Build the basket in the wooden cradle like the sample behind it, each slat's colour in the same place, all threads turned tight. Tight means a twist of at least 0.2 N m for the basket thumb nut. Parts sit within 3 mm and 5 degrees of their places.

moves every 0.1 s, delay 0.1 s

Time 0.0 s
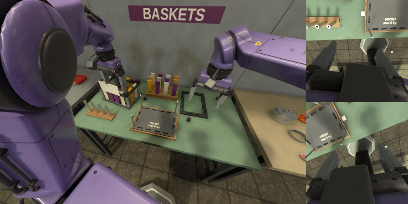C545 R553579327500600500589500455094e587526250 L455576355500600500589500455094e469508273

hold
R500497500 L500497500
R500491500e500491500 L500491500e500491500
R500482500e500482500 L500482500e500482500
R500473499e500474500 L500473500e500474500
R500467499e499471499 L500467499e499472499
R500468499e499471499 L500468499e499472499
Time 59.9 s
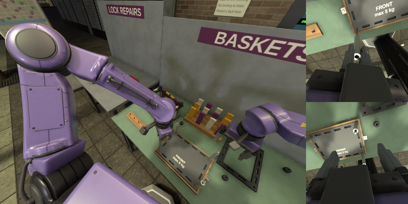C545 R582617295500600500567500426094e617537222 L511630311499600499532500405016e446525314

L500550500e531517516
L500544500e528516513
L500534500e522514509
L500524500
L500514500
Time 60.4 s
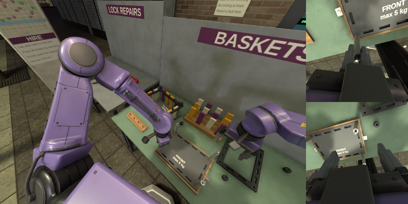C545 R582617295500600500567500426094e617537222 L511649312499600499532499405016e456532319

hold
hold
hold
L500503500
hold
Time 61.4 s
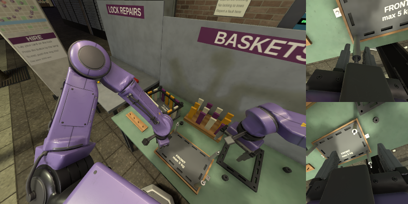C545 R582617295500600500535500406094e616537222 L511651311499600499532500405032e457531319

R500499500500569500500 L500467499
R500499500500570500500 L500465500
R500500500500570500500e497495500 L500469500e479491493
R506505499500559500460 L500477500
R517512499500541500460
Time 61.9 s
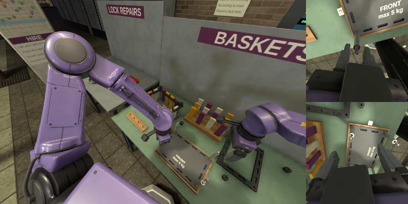C545 R582617295500600500441500419094e616536222 L511639312499600500532500405032e449527316

R528520498500526500463
R536525497500521500500
R538527496500522500500
R538526497500523500500
R536525497500524500500
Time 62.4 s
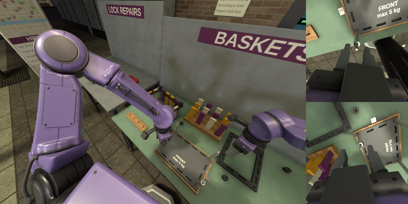C545 R594625294500600500414500450050e619541219 L511636311499600499532500405032e448526315

R536525497500524499500
R536525497500524499500
R536526496500524499500
R537525497500524500500
R536525497500524500500
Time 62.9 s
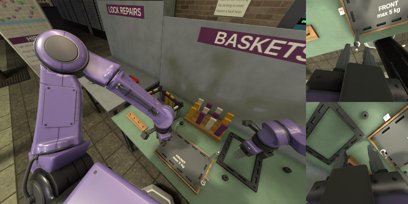C545 R609636293500600500402500482050e623547217 L511637311499600499532500405032e448526315

R536525497500524500500
R536525497500524499500
R536525497500524499500
R537525497500524499500
R537525497500524499500
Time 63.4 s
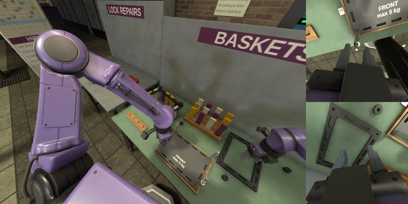C545 R623645292500600500401500513050e625551217 L511637311499600499532500405032e448526315

R537525497501524499500
R536525497501524500500
R536525497500524500500
R537526497500524500500
R538527497500524499500
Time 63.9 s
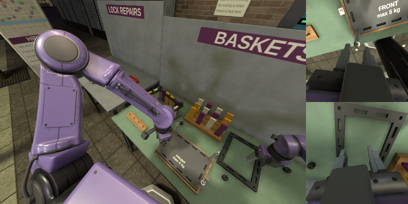C545 R640657290499600500413500549050e627559220 L511636311499600499532500405032e448526315

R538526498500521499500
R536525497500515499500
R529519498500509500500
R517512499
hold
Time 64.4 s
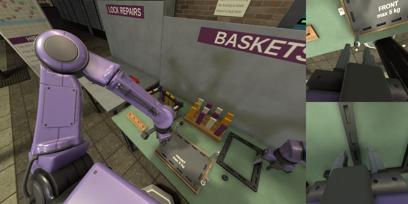C545 R654667289499600499428500569050e628567224 L511637311499600499532500405032e448526315

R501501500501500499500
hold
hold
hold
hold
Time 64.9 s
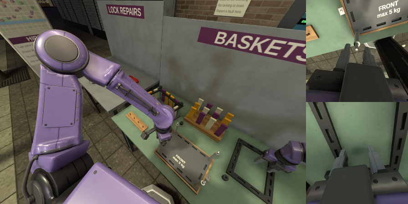C545 R655668289500600500428500569050e628567224 L511637311499600499532500405032e448527315

hold
R505499492 L500491500
R511499483 L499482500
R519499472 L500471500
R522499466 L500465499
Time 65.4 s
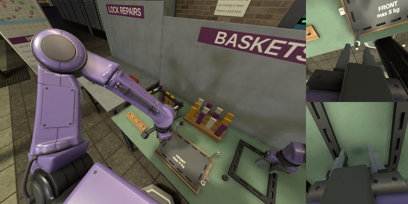C545 R657668286500600500428500569050e628567220 L511633311499600499532500405032e445525313

R521499467 L500466499
R517500472 L500472500
R511500483499500500500 L500483500
L500492501
hold
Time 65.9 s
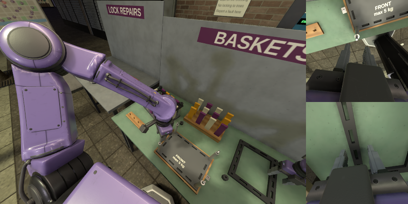C545 R664668275500600500428500569050e629567213 L511622312499600500532500405032e440522310

hold
hold
hold
R500510499
R501520498
R501527498
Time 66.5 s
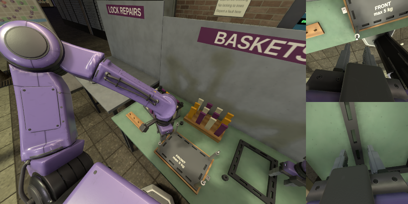C545 R664669275500600500428500569050e630569214 L511621312499600499532500405032e440522310

R501526499 L500500500
R500518500
hold
hold
hold
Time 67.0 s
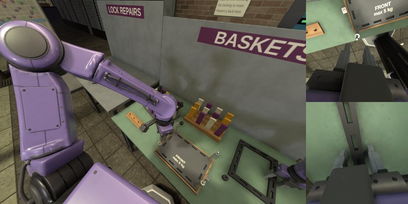C545 R664677274500600499428500569050e629572217 L511621311499600499532500405032e440522310

hold
R500500500500500500460
R500500500500500500460
R500500500500500500461
hold
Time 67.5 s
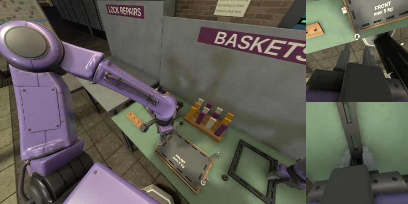C545 R665677274500600499428500569028e630572217 L511621312499600499532500405032e440522310

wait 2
R500484500 L488499505e486504502
R500467500 L475498510e471507501
R499447501 L458497516e453510498
R498434500 L446496520e442514492
R497426500501500500500e496471475 L441495522e434520488
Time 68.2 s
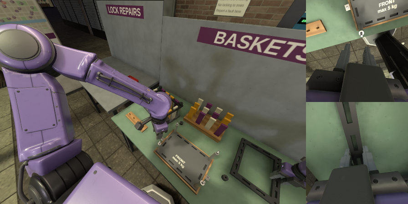C545 R664667274500600499428501569028e629566211 L502621315499600499532500405032e426525309

R496425501500498500500 L439495523e426536489
R490429504500492501500 L440495523e422556491
R481435508500486501500 L439496523e422576491
R471447513500482501500 L441497523e430592489
R463458516500480500500 L444497521e444610488
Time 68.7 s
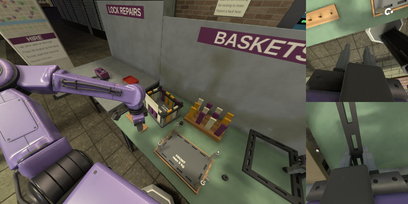C545 R661638276500600500421501561028e626555204 L478619325500600499532499405032e395549305

R456471520500478500500 L452498518
R452480522500477501500 L459498516501500501500e480595486
R448488524500476501500 L471499512
R446494524500476501500
R444497525500475501500 L492500503
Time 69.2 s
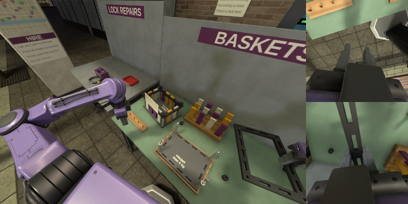C545 R645628283501600499407501536028e625550205 L462618331501600499532499405032e386582301

R443499525501475501500
R443500525501475502500
R443501525500475502500
R443500525500475502500
R443500525500475501500
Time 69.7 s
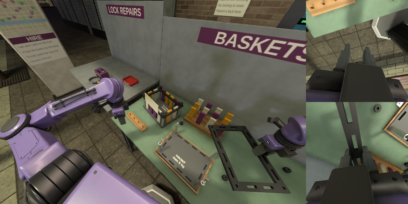C545 R619628295501600499400501497028e622545217 L460618332499600500532500405032e385584300

R444500525501475501500
R443501525500475501500
R443500525500475501500
R443500526500475501500
R443500526500475502500
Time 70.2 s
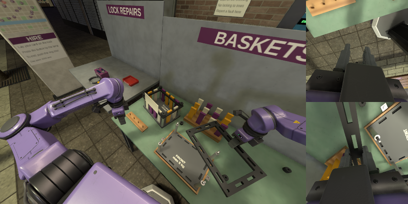C545 R596628305502600499408501462028e616542232 L460618332499600500532500405032e385584300

R443501526500475502500
R442503526500476501500
R441505527500478501500
R447509524500484501500
R457513519500490501500
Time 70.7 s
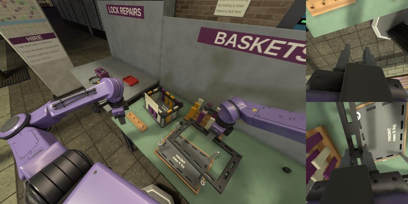C545 R572630316501600499426500433028e606543249 L460618332499600500532500405032e385584300

R472512512
hold
hold
hold
R500499500500500501500
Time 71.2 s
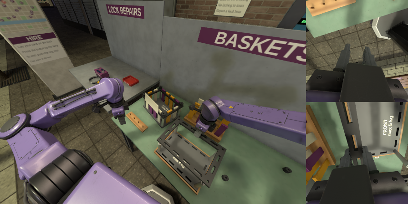C545 R563633320501600500430500428028e603545255 L460618332499600500532500405032e385584300

hold
R500501500 L500500500
R499505500
R499509500
R499511500e497503504
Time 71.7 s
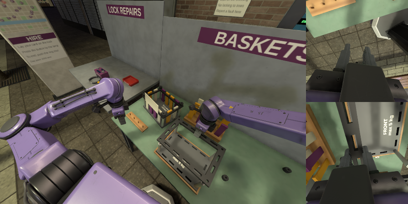C545 R563634320500600500430500428028e603545255 L460618332499600500532500405032e385584300

R499512500
R500511500
R500509499
hold
hold
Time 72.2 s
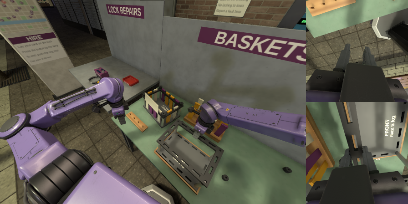C545 R563639320500600500430500428028e602546256 L460618332499600500532500405032e385584300

hold
hold
R499505500
R500510500
R500514500
R500513500
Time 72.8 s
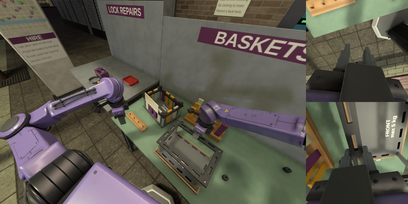C545 R563641320500600500430500428028e602548258 L460618332499600500532500405032e385584300

R500509500
hold
hold
hold
hold
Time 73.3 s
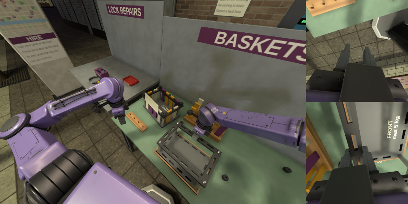C545 R563644321500600500430500428028e602549258 L460618332500600500532500405032e385584300

R500501499500500500514 L514502504499497500514
R500499499500500500518 L527504508499494500500e512435517
R500486499 L539506514500487500500e524419525
R504471499 L547508515500482499500e536428529
R515461496 L549508514500478498500e542442529
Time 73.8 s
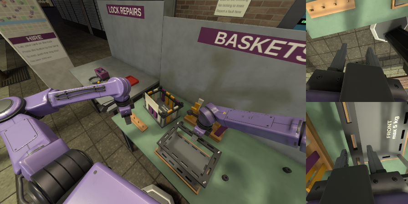C545 R563642320501600500430501428046e602549258 L468619335499600499540499408046e389568304

R529462492501501500500 L547508513500477498500e544455527
R546477487501502499500 L545508513499476498500e545462524
R559494483501504498500 L544508513499476498500e547467521
R567509481502504498500 L545508513499475498500
R570517481502505498500 L545507513500475498500
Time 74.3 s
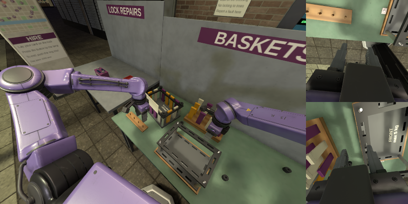C545 R581633315502600502428503431046e611543244 L488623341501600497570497429046e411544317

R569519481502504497500 L544507513500475498500
R569520480502505497500 L543507513500475498500
R568520480502504497500 L542507513500475498500
R568520480502505497500 L543507514500475498500e542495511
R569520481502504497500 L544507513500475498500
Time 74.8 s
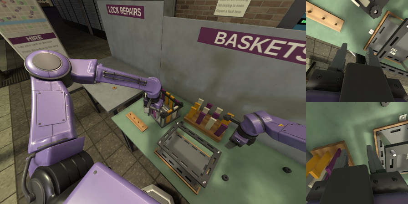C545 R610641307505600505424507436046e621548231 L505626346503600498591496458046e430538322

R569520480502504497500 L544508514500475498500
R569520480501504497500 L543508513500475497500
R569520480501505497500 L543508514500475497500
R569520480501505497500 L543507513500475498500
R569519481502505497500 L543507514500475498500e543506502
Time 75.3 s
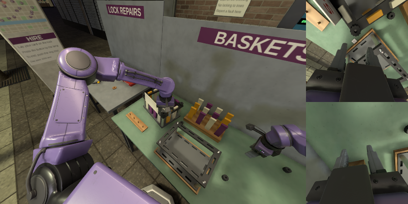C545 R638649299509599507420511441046e626555222 L523629352506600499599494492046e449538325

R569520480502504497500 L543507514500475498500e542509501
R569519480502504497500 L543508514501475498500e541511500
R569520480502504496500 L543508513501475498500
R569519481502505496500 L542510513501476498500
R569519481502504497500 L541514513501476498500
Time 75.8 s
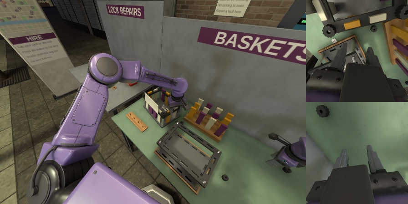C545 R667657291514599509417516446046e628564219 L540633357508600502596492526046e467543324

R567519481502504497500 L539519513501476498500
R559517483 L535531513501478498500
R547514487 L531544512501481499500
R529508492 L523557509501487499500e531546500
R514503497 L515564507
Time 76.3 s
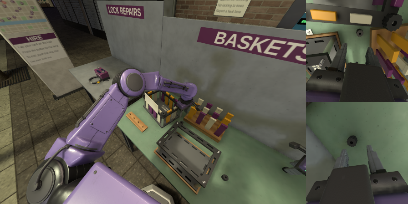C545 R689664284516598510416519449046e628574224 L554646362508600505584491553046e483556323

L508560504
L504550503
L502531501
L501516500
hold
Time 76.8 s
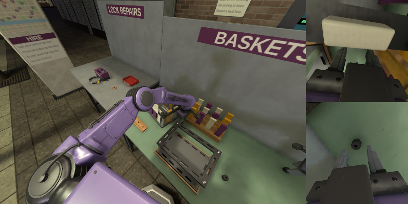C545 R691664284516598510416519450046e628575224 L557664363508599506583490555046e488570323

hold
hold
R503511502 L500511502
R506523503 L501522503
R507531503 L502531503
R506530503 L502530503
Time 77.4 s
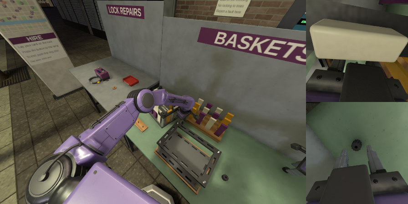C545 R692668285516598510416519449046e628580229 L557669364509599506583490555046e490575322

R504520502 L501521502
R501510500
R500502500
L500500499
hold
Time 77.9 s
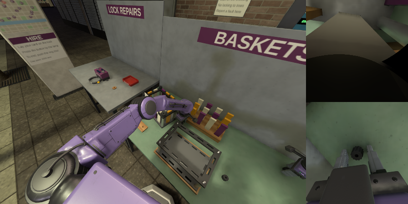C545 R693675285516598510416519449046e626584231 L557675365509599506583490555046e491580321

R500500500500500500460 L501500500500500500460
R500500500500500500460 L500500500500499500460
R500499500500500500471 L500499500500499500460
R500500500 L500500499500500500490
L500500500500500500490
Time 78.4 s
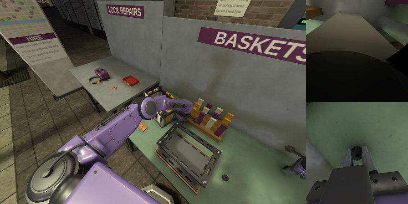C545 R693675285516598510416519449025e626584231 L557675365509599506583490555025e491580321

L500500500500500500490
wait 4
R490491501500499500500 L498485499
R479481502499496500500 L497469498e490472507
R463473504499491501500 L495449498
R452469504499485502500 L493437495
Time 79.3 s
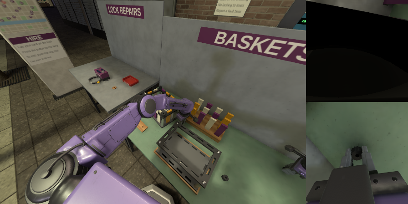C545 R689672286516598510417519447025e627577226 L557670364509599506583490555025e488572322

R446470505498481503500 L489431491499499500500
R445472506498478503500 L485431486498497501500
R445474507497477503500e500474480 L479436479498495502500e474442494
R444475507497476503500e498477483 L473442471498494503500e470442490
R444474507497476503500 L466449463498493503500
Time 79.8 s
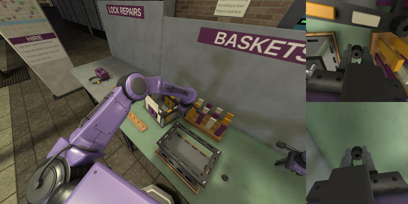C545 R668660288510599511434515426025e629565216 L552643359508600506581490558025e479548322

R444474506497476502500 L461455457497493503500
R445474506497477502500 L458463452497493503500
R446475506497477502500 L456469450497493503500e463455476
R446475507497477502500 L455474448497493503500e462459474
R446475507497477502500 L454477448497493503500e461464473
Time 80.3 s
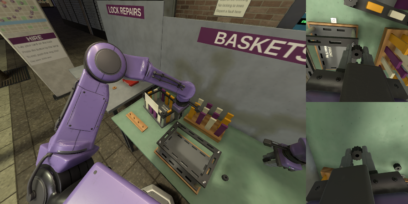C545 R646649291504599510462511408025e628558212 L536626341504600504575494566025e464526313

R445475507497477501500 L453480447497493503500e461467471
R445475506497477501500 L453484446497493503500e462471470
R446475506497476501500 L455492447498493502500e466476471
R447475506496477501500 L458503451498494502500e472482475
R447476506496477500500 L468516463498496502500
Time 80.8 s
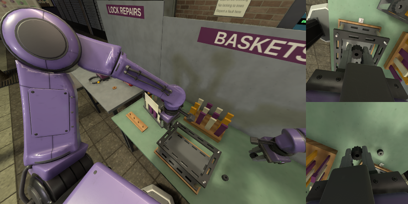C545 R623639294501600506494506400025e625551214 L517619320502600502568498573025e450515300

R447476507497477500500 L479524476
R447476507497477500500 L489521489
R446477507497477500500 L496512496499499500500
R444477507497479500500
R444480506498483500500
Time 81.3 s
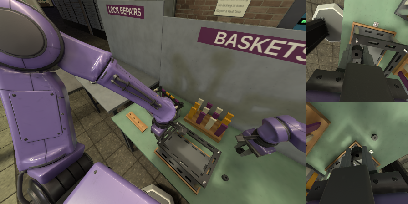C545 R601629297500600502527501404025e620543221 L510626311500600500566500575025e450514299

R453488505498489500500 L499500499
R466497504499494500500
R482503502
R493503501
hold
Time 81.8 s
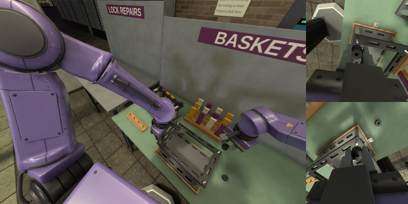C545 R586626299501600499540499408025e617540227 L510626311500600500566500575025e450514299

hold
hold
hold
R500509500 L500510501
R501518499 L501519501
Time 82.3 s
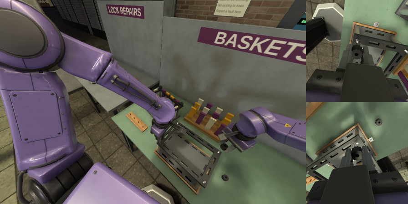C545 R585626299500600500540500408025e617540228 L510626311500600500566500575025e450514299

R501524499 L501525501
R501523500 L501523501e516507508
R500520500 L500520500e514506507
R500516499 L499516499e511505506
R499510499 L499510499e508503503
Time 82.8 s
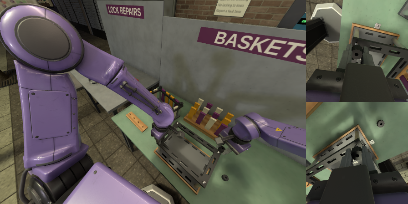C545 R585635298500600499540499408025e618544231 L510635312500600499566500575025e457516302

Le504502502
R500502500
hold
hold
hold
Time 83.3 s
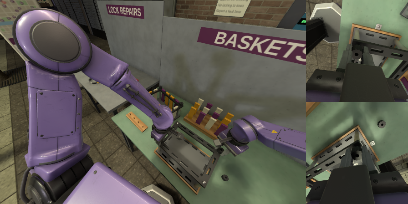C545 R585637298500600500540500408025e618544231 L510637312500600500566500575025e458517303

R500503500 L500503500
R500506500500503500500 L500506500500504500500
R500506500500518500500 L500507500500522500500
R500504500500536500500 L500504500500542500500e488513520
R500501501500550500500 L500502500500558500500e479518526
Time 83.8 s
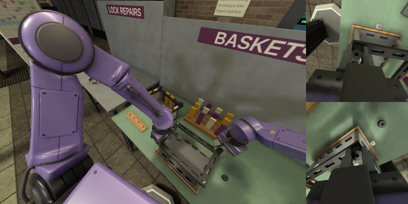C545 R585638298500600499530499405025e618545232 L510639312500600499575500566025e457519306

R500501500500557500500e499499500 L500501501500565500500
R500501500500558500500 L500501501500567500500
R501501500500559500500 L500501501500568499500e477525527
R501501500500559500500 L500501501500568499500e478526525
R501501500500559500500 L500501500500568499500e479528524
